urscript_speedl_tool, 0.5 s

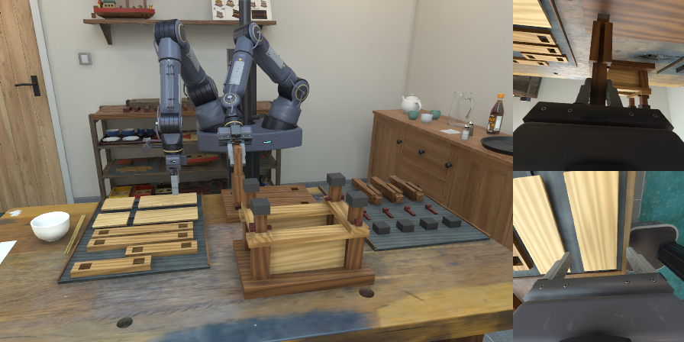R -286 485 1212, 0 100 0, -18 0 98, 103. L -60 369 1126, 12 71 -70, 98 0 17, 26. Base. Camera 562, 0 34 94, 100 0 0

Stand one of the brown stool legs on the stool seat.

speedl(in_tool([0.000, 0.000, 0.000, 0.00, 0.00, 0.00]), a=5) # right
rq_move(16) # right
speedl(in_tool([0.005, -0.001, 0.005, 0.00, 0.00, 0.00]), a=5) # left
rq_move(255) # left
set_base([0.000, 0.000, 0.000])
